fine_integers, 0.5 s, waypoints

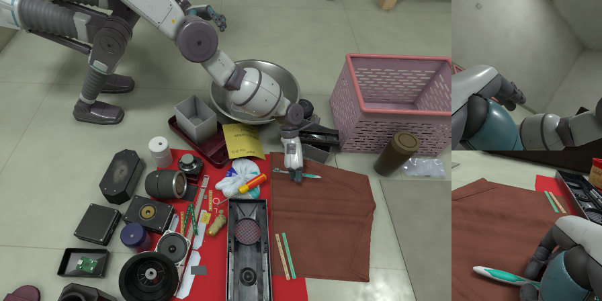R 893 -364 5, 33 -12 -94, -21 -98 5, 0, tips 24 43 133, 27 72 135, 9 54 85. L 488 55 348, 13 -98 -16, -91 -5 -40, 119, tips 21 13 152, 30 -130 154, 6 -130 154. Camera 631 -953 992, -3 57 -82, 100 6 0
89334,-36390,521,29900,-3097,5286,48,2407,4250,13321,2696,7228,13529,875,5448,8534,48802,5459,34830,12021,-16113,14872,11900,2136,1349,15194,2993,-12956,15361,577,-13006,15449

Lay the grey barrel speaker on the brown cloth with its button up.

89320,-36394,495,29898,-3098,5283,942,2406,3743,13374,2580,7986,13528,876,5431,9238,48811,5471,34831,12021,-16110,14874,11900,2135,1348,15194,2993,-12955,15362,577,-13005,15449
